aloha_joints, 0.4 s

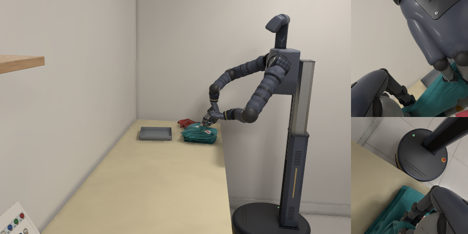R joints 65 26 -94 98 -115 80 77, 478 -83 138, 61 -3 -79, -79 2 -61, 4, tips 16 31 125, 22 50 126, 4 51 124, -12 47 122, -27 49 109. L joints 31 29 -87 107 -43 -77 96, 483 50 138, 61 -2 -79, -79 3 -61, 4, tips 10 -34 124, 21 -51 126, 5 -55 128, -12 -47 122, -27 -49 109. Torso joints 850. Base. Camera 326 2219 726, 16 -96 -24, -98 -17 3
[0.537, 0.512, -1.516, 1.862, -0.759, -1.346, 1.678, 0.04, 0.010, -0.034, 0.124, 0.021, -0.051, 0.126, 0.005, -0.055, 0.128, -0.012, -0.047, 0.122, -0.027, -0.049, 0.109, 1.140, 0.459, -1.632, 1.713, -2.004, 1.389, 1.343, 0.04, 0.016, 0.031, 0.125, 0.022, 0.050, 0.126, 0.004, 0.051, 0.124, -0.012, 0.047, 0.122, -0.027, 0.049, 0.109, 0.850, 0.000, 0.000, 0.000]

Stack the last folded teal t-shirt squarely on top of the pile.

[0.487, 0.500, -1.548, 1.815, -0.851, -1.362, 1.739, 0.00, 0.018, -0.067, 0.110, 0.019, -0.031, 0.117, 0.005, -0.042, 0.121, -0.012, -0.047, 0.122, -0.027, -0.049, 0.109, 1.097, 0.464, -1.666, 1.743, -2.088, 1.354, 1.388, 0.00, 0.019, 0.066, 0.110, 0.019, 0.032, 0.117, 0.004, 0.045, 0.121, -0.012, 0.044, 0.120, -0.027, 0.049, 0.109, 0.850, 0.000, 0.000, 0.000]
